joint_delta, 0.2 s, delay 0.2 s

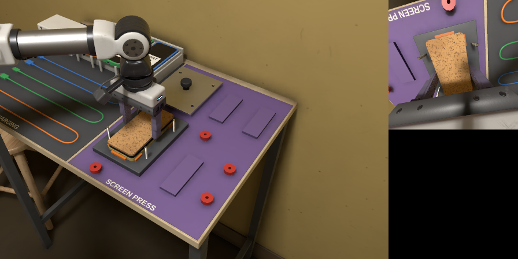R joints -59 92 89 112 88 90 131, 701 26 896, 1 1 -100, 7 100 1, 73. Torso joints 621. Base. Camera 217 -361 1471, 64 33 -69, 48 -87 3

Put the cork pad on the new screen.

R499495508501508494500512 B500500500
